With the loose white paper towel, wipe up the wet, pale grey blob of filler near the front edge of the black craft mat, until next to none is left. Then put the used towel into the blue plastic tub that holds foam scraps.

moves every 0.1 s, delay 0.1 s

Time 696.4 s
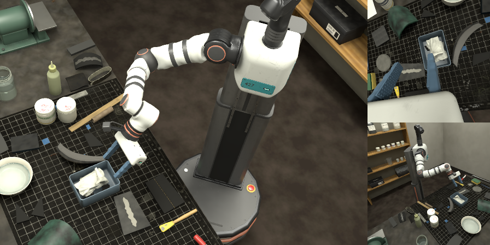C554 R477853461445577467449500586070e506820544

done
